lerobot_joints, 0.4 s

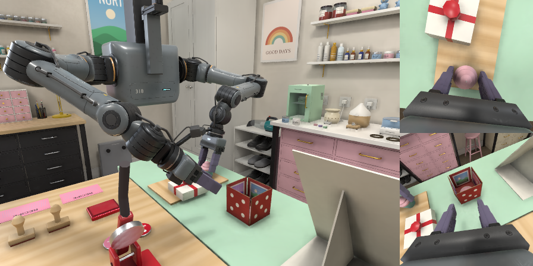R joints 96 41 -122 83 -14 28 -105, 622 -126 123, 22 74 -64, 96 -28 0, 50. L joints 73 35 -89 113 -68 -10 -108, 398 46 49, -1 -34 -94, -100 1 0, 58. Torso joints 379. Base. Camera 1048 -489 407, -76 59 -25, 62 79 -2
{"right_j1.pos": 96.0, "right_j2.pos": 41.2, "right_j3.pos": -121.8, "right_j4.pos": 83.5, "right_j5.pos": -14.4, "right_j6.pos": 28.2, "right_j7.pos": -104.9, "right_grip.pos": 53, "left_j1.pos": 73.4, "left_j2.pos": 35.2, "left_j3.pos": -88.8, "left_j4.pos": 112.6, "left_j5.pos": -67.8, "left_j6.pos": -10.1, "left_j7.pos": -108.3, "left_grip.pos": 62, "t1.pos": 378.9, "forward.pos": 0.0, "left.pos": 0.0, "turn_left.pos": 0.0}

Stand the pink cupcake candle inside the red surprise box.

{"right_j1.pos": 96.0, "right_j2.pos": 41.1, "right_j3.pos": -121.8, "right_j4.pos": 83.3, "right_j5.pos": -14.4, "right_j6.pos": 28.3, "right_j7.pos": -104.9, "right_grip.pos": 53, "left_j1.pos": 74.6, "left_j2.pos": 34.6, "left_j3.pos": -88.0, "left_j4.pos": 111.7, "left_j5.pos": -68.9, "left_j6.pos": -8.6, "left_j7.pos": -108.0, "left_grip.pos": 51, "t1.pos": 379.0, "forward.pos": 0.0, "left.pos": 0.0, "turn_left.pos": 0.0}
